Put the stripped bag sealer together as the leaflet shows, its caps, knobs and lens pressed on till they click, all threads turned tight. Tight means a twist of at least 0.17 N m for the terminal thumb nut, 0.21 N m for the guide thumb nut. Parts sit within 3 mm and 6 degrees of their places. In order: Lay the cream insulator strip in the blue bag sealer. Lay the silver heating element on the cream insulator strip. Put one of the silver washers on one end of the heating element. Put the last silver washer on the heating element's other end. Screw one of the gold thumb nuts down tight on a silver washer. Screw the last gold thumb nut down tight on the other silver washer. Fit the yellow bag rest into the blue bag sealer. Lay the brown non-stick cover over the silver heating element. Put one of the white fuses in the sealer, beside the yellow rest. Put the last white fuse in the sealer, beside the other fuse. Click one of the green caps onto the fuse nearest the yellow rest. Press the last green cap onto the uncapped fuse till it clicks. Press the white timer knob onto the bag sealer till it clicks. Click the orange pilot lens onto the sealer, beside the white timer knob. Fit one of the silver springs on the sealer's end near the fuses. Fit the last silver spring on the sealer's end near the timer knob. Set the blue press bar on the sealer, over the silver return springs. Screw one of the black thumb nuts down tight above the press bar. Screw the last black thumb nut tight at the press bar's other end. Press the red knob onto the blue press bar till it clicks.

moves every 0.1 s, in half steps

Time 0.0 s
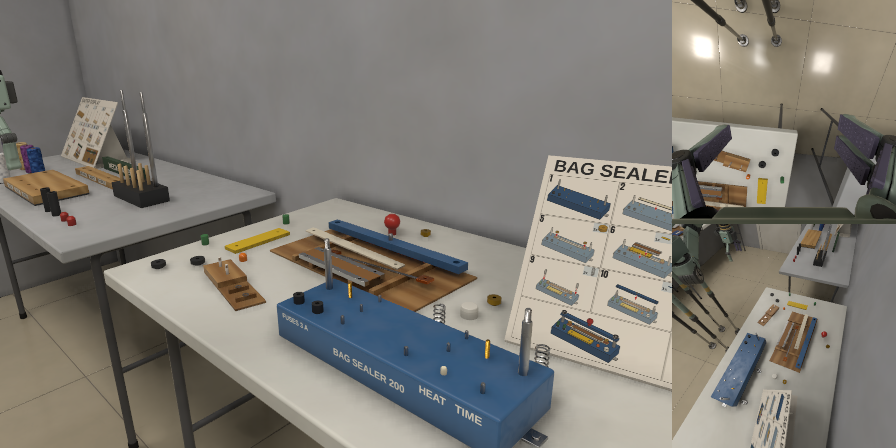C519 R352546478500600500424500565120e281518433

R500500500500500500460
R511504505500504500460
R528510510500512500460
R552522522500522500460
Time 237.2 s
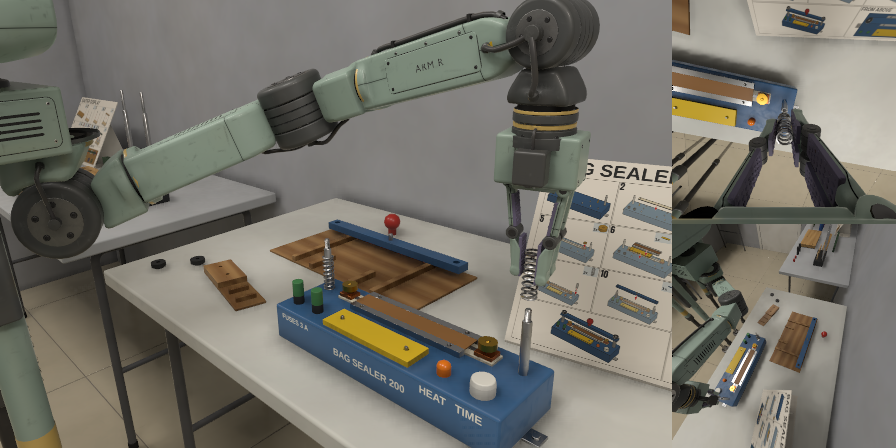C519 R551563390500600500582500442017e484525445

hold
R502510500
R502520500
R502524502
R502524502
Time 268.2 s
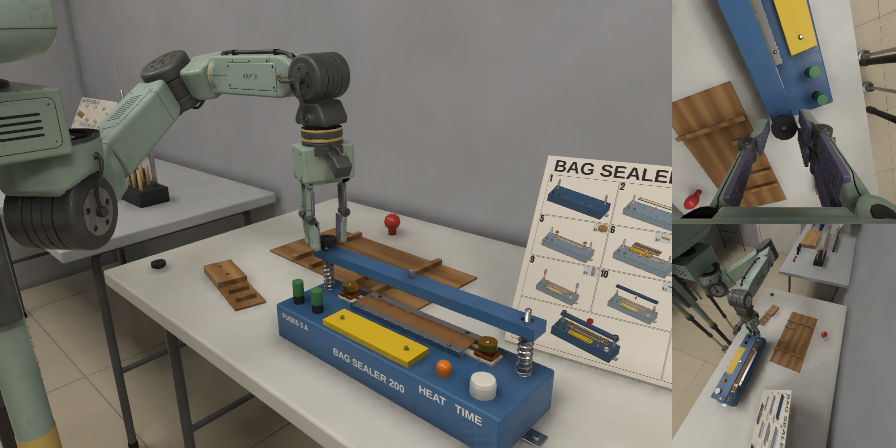C519 R492575454500600500410500456036e422518511

hold
hold
R500500500500500500484
hold
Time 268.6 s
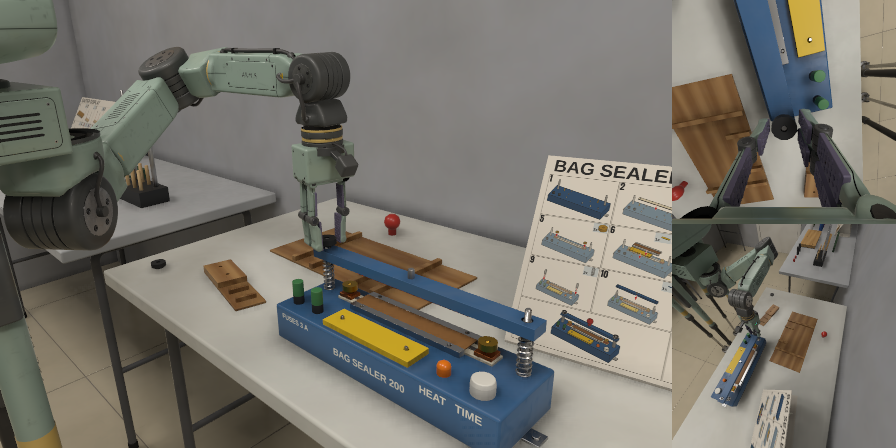C519 R492575454500600500413500451035e422517511

hold
hold
hold
hold
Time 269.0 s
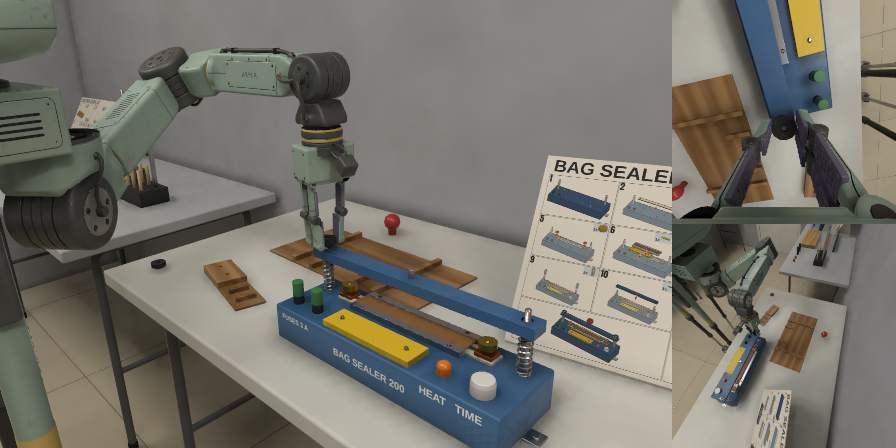C519 R492575454500600500413500451029e422517510

hold
hold
R500500500500508500500
R500500500500546500500
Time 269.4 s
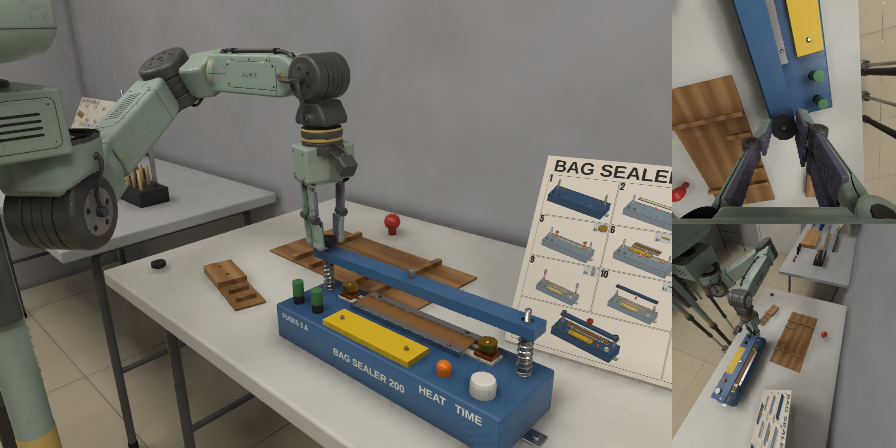C519 R492575454500600500410500456029e422517511

R500500500500588500500e511538515
R500500500500612500500
R500500500500618500500
R500500500500618500500e518550512
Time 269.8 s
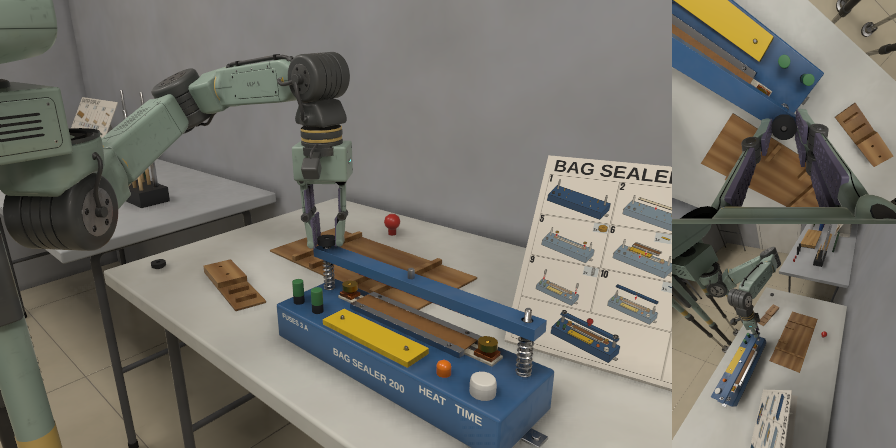C519 R492575454500600500405500531029e425526513

R500500500500616500500
R500500500500618500500e505516503
R500498500500616500500e504508501
R500498500500618500500e496492499
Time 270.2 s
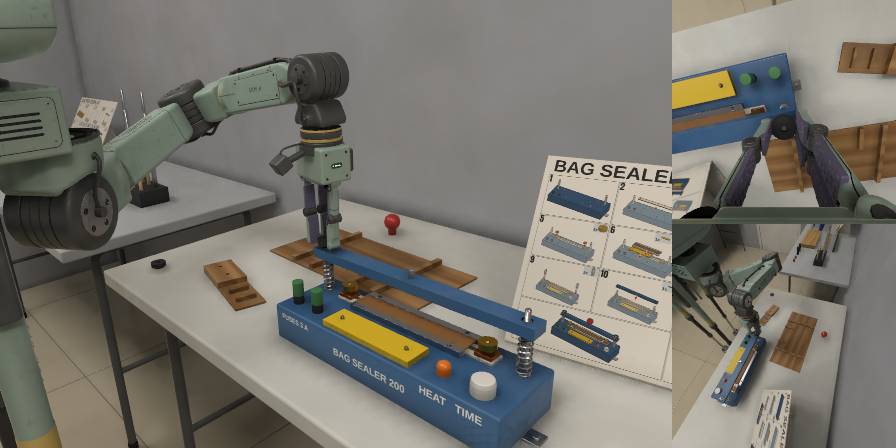C519 R492576454500600500449500586029e427532515

R500498500500618500500e502504500
R500498500500618500500e498492498
R500498500500616500500e502504500
R500498500500616500500e498492498
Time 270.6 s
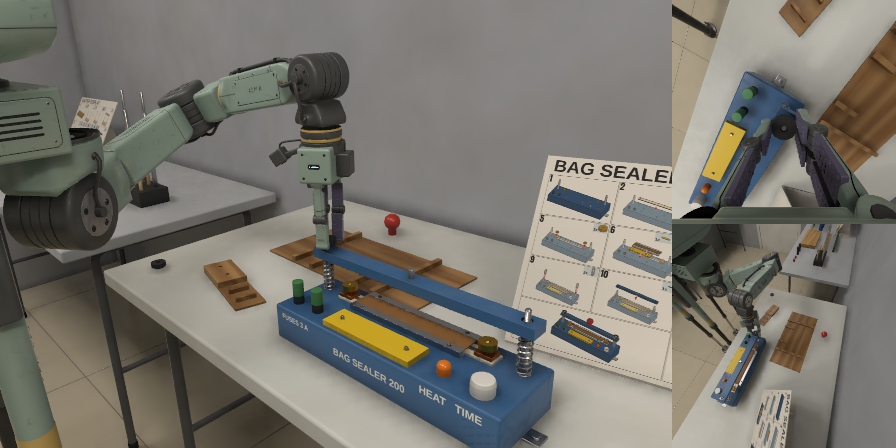C519 R492576454500600500539500592029e427532515

R500498500500616500500e502504500
R500498500500618500500e498492498
R500498500500616500500e502504500
R500498500500618500500e498492498
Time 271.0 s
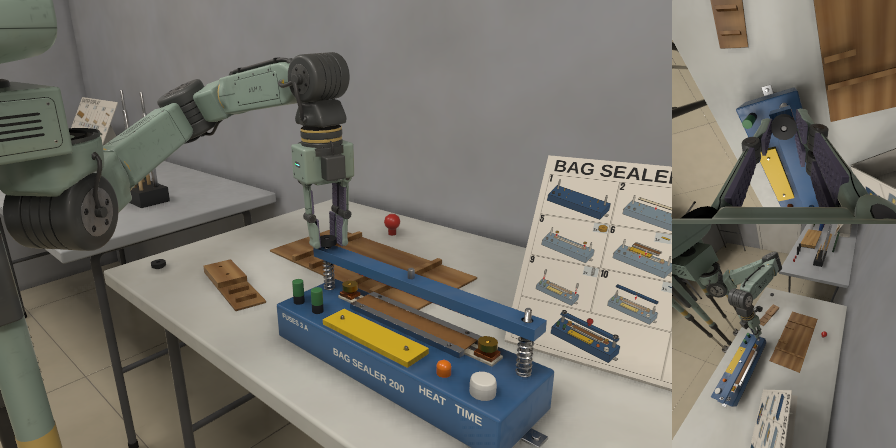C519 R492576454500600500594500534029e427531515

R500498500500618500500e502504500
R500498500500618500500e498492498
R500498500500618500500e502502500
R500498500500618500500e498494500
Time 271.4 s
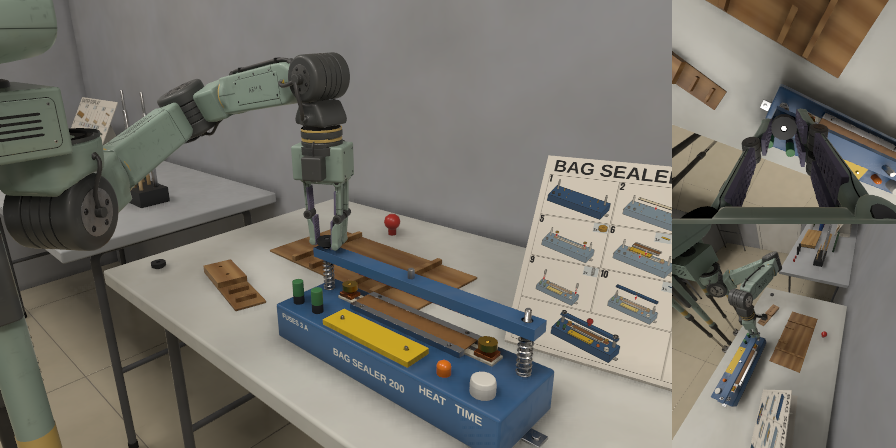C519 R492576454500600500588500453029e427531514

R500498500500618500500e504504499
R500498500500618500500e500502500
R500498500500616500500e502504500
R500498500500614500500e500498500
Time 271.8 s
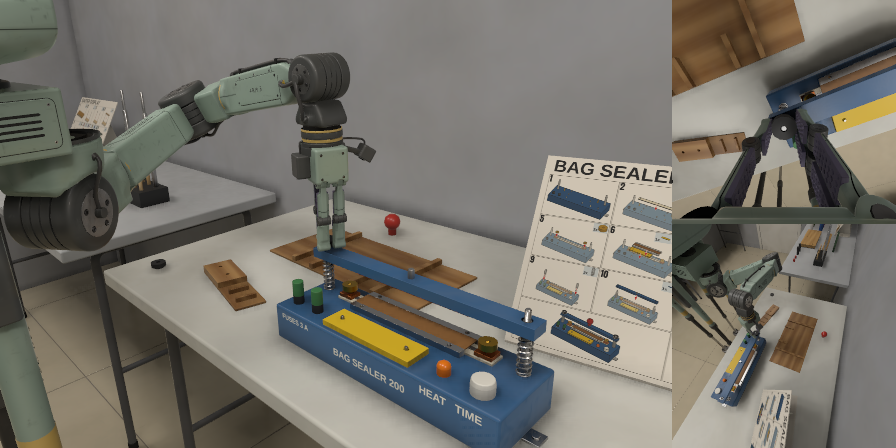C519 R492576454500600500525500403029e427532514

R500498500500616500500e500498500
R500498500500616500500
R500498500500610500500e514532503
R500498500500572500500
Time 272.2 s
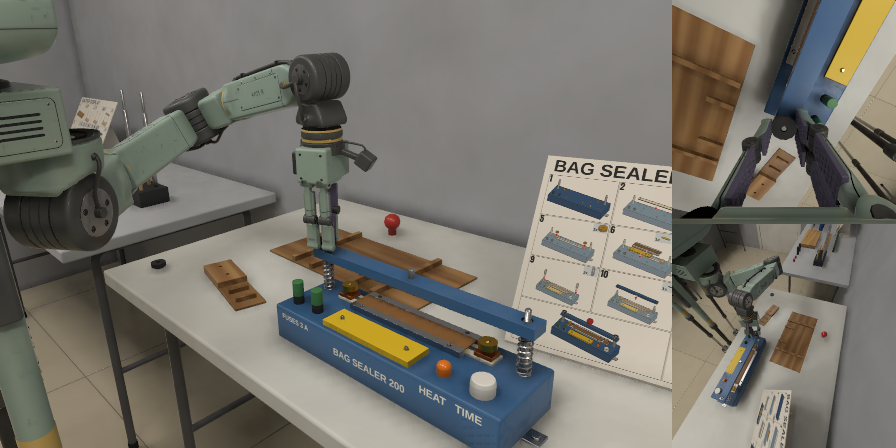C519 R492576454500600500450500413029e429535515

hold
R500498500500506500500
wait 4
R500496500
hold
hold
R500496500500500500510
R500496500500500500507
hold
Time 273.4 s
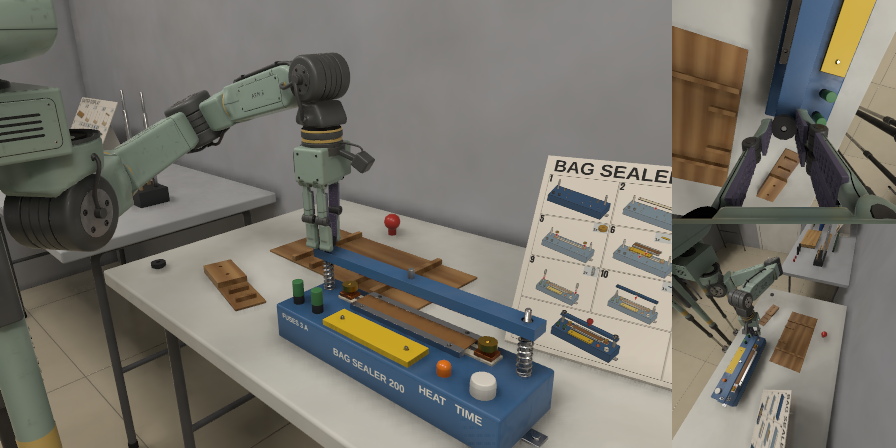C519 R492576454500600500445500416029e429537515

hold
hold
R500498500
R500500500500476500500
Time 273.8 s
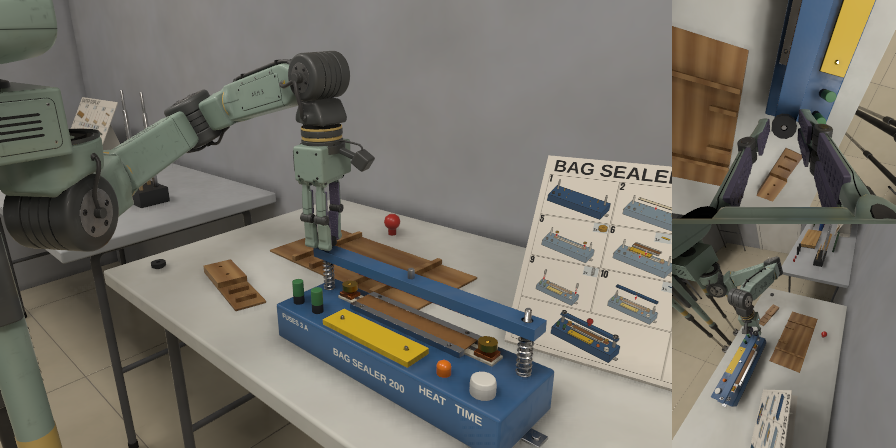C519 R492575454500600500446500416036e429536515

R500500500500432500500e488472497
R500500500500398500500
R500500500500384500500e479450493
R500500500500384500500
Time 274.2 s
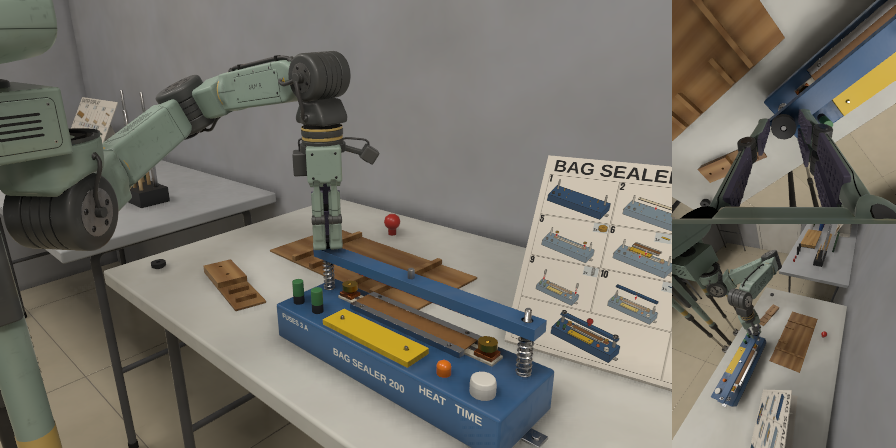C519 R492575454500600500514500401036e427529514

R500500502500384500500e478448489
R500500500500382500500e483464492
R500500500500384500500e491482496
R500500500500384500500e502506502
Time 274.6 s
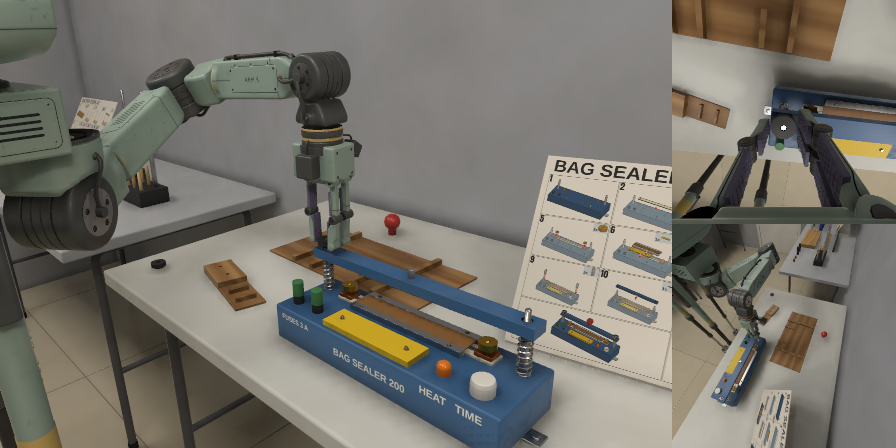C519 R492575454500600500582500443036e424522512

R500500500500384500500
R500500500500382500500e500502502
R500498500500384500500e498498500
R500500500500384500500e502508502
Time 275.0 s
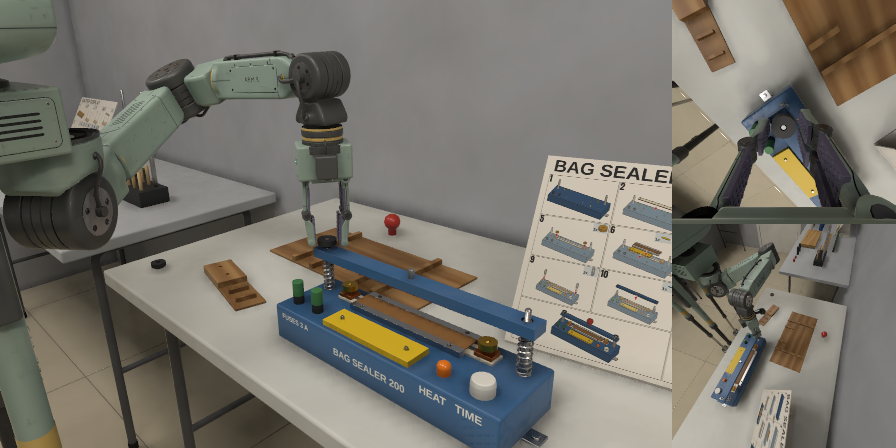C519 R492575454500600500597500523036e424522512

R500500500500386500500
R500500500500386500500e500502500
R500500500500382500500e502506502
R500500500500384500500e502506502
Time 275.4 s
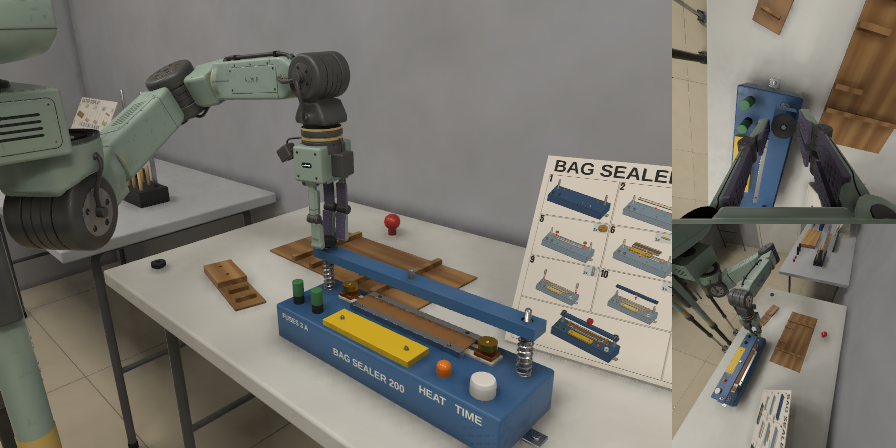C519 R492575454500600500558500582036e424522512

R500500500500384500500e500496498
R500500500500384500500e498496498
R500500500500382500500e504506501
R500500500500384500500e500498500
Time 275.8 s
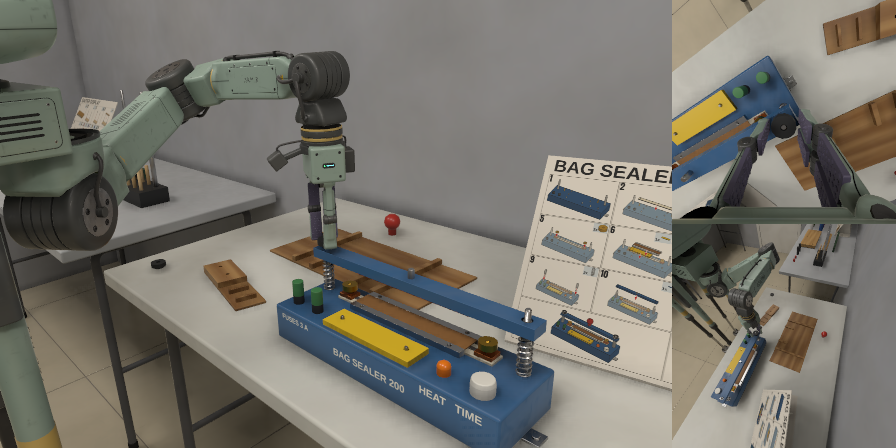C519 R492575454500600500469500595036e424522512

R500500500500384500500e502502500
R500500500500386500500e498496498
R500500500500384500500e502504500
R500500500500384500500e498494498
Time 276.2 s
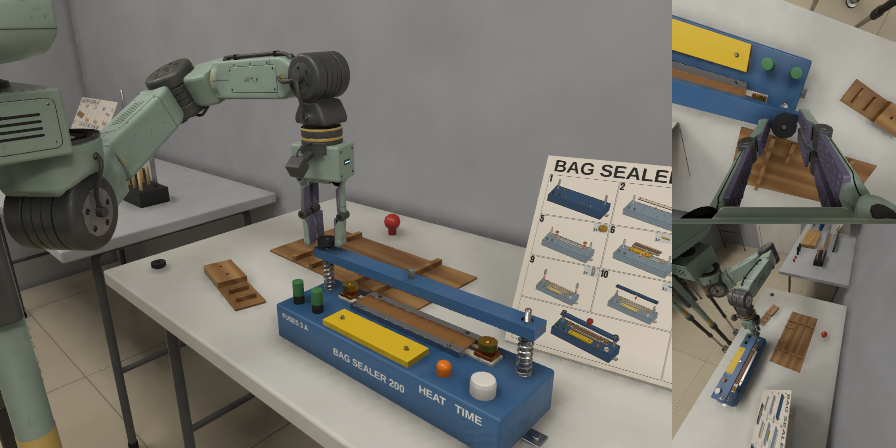C519 R492575454500600500409500542036e423522512

R500500500500382500500e502502500
R500500500500384500500
R500500500500384500500
R500500500500408500500e491478494
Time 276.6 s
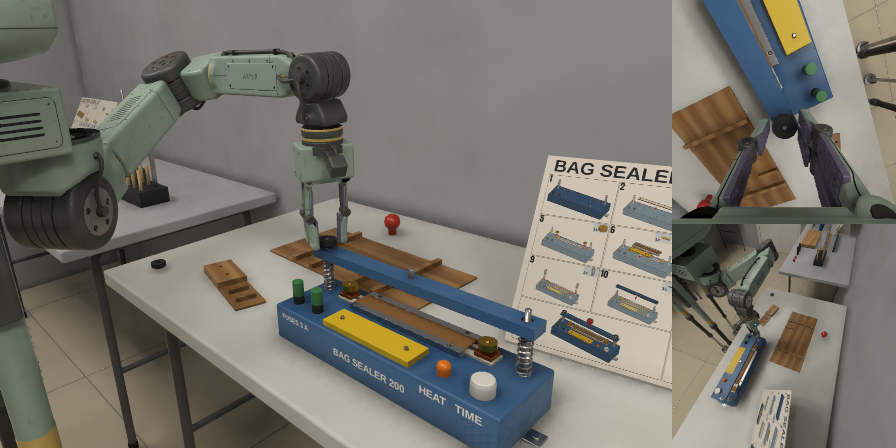C519 R492575454500600500407500463036e423518511

R500498500500452500500
hold
R500500500
R500500500500500500484
hold
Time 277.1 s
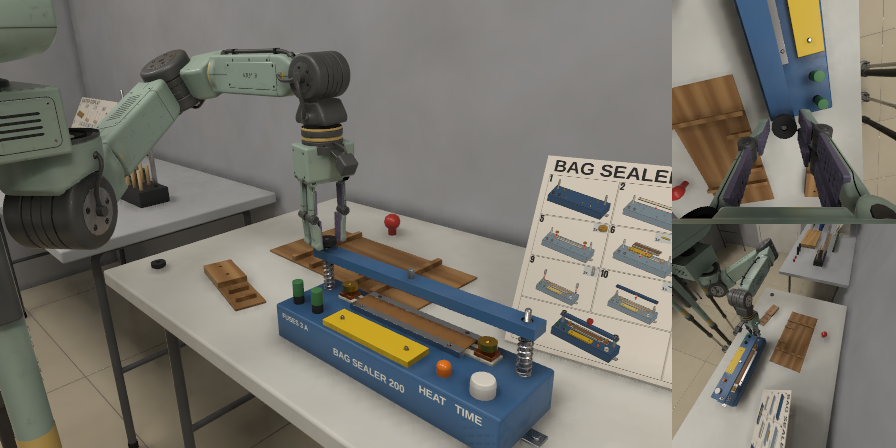C519 R492575454500600500412500452036e422518511

R500500500
hold
hold
hold
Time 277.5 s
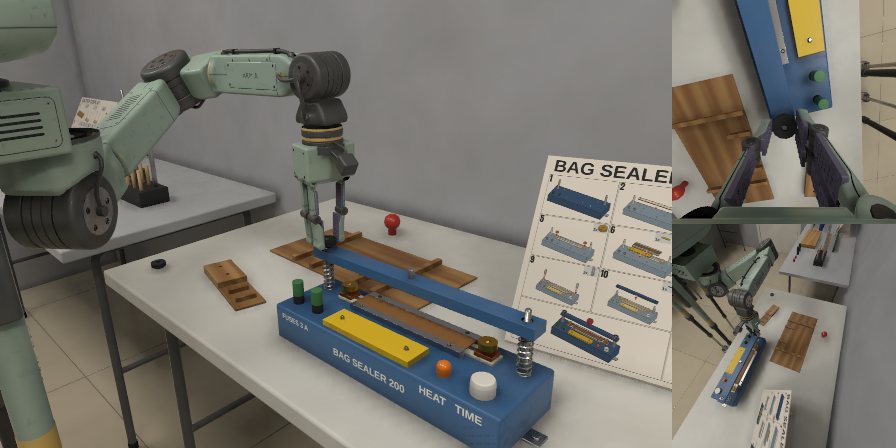C519 R492575454500600500412500452029e422518511

hold
hold
R500500500500524500500
R500500500500568500500
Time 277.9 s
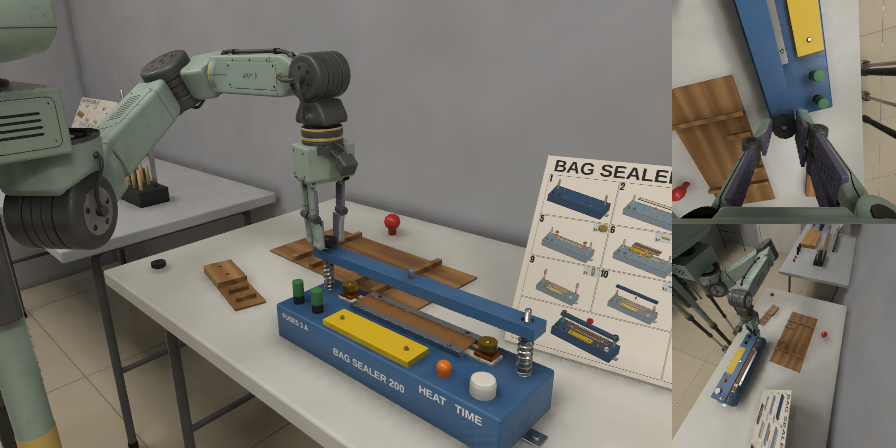C519 R492575454500600500410500457029e423519511

R500500500500602500500
R500500500500614500500
R500500500500618500500e518552512
R500500500500616500500e512540509
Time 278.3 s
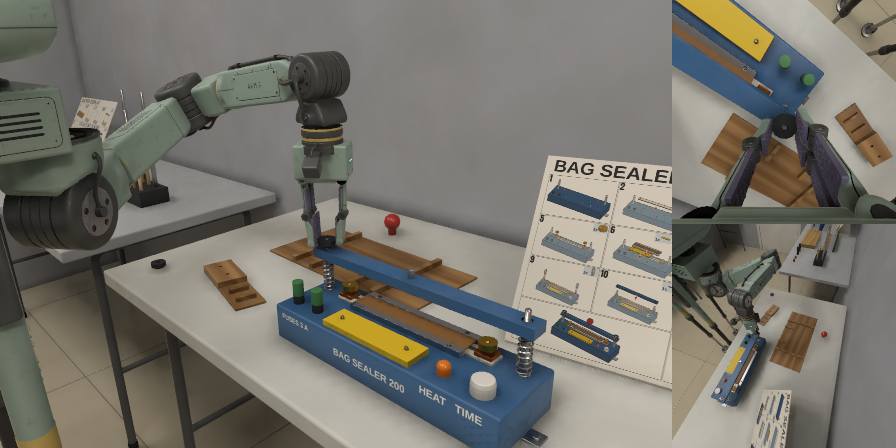C519 R492575454500600500405500531029e427529514

R500500500500616500500e503512503
R500500500500616500500e502508502
R500500502500618500500e496494499
R500500502500618500500e500504500
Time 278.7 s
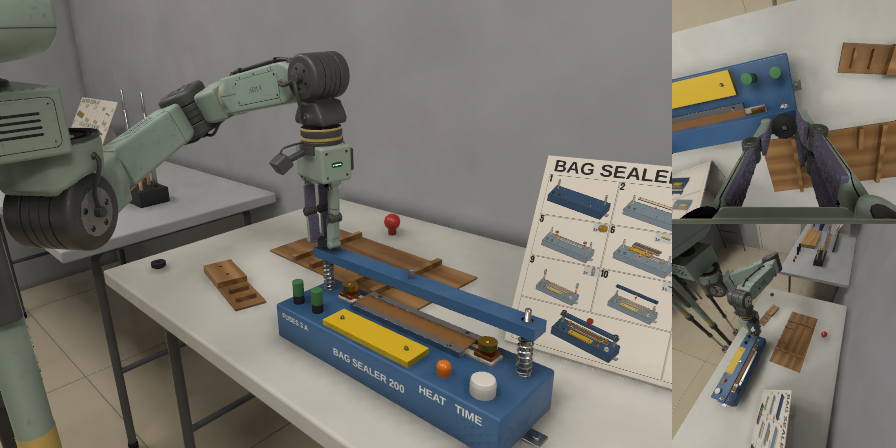C519 R492575453500600500449500586029e427532514

R500500502500618500500e496494499
R500500502500616500500e502502498
R502500502500618500500e498494500
R502500502500616500500e502504500
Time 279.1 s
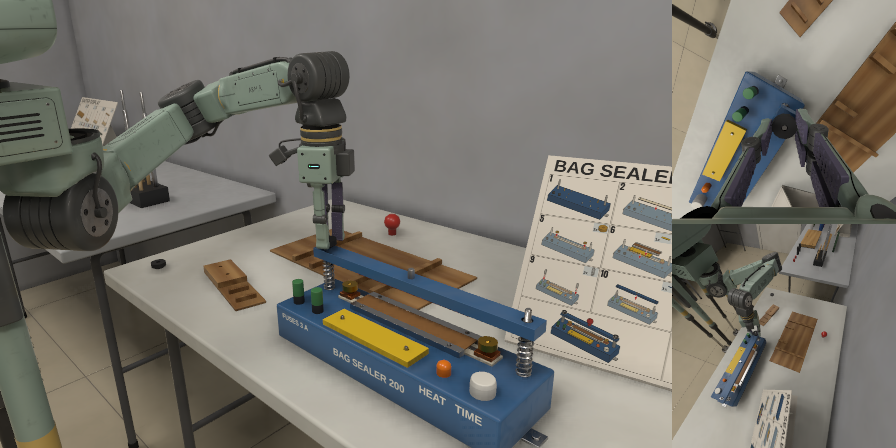C519 R492575454500600500540500592029e427532514

R502500500500616500500e498494500
R502498500500618500500e502504500
R502498500500616500500e498494500
R502498500500616500500e502504500
